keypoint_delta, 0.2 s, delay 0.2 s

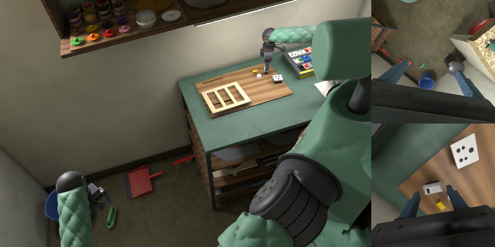R 350 1190 1421, -1 100 0, -16 0 -99, 62. L -456 982 440, 0 100 0, -65 0 -76, 110. Base. Camera 2076, -9 76 64, 99 12 0

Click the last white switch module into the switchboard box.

R500520500494499461507500540 L500500500 B500500500
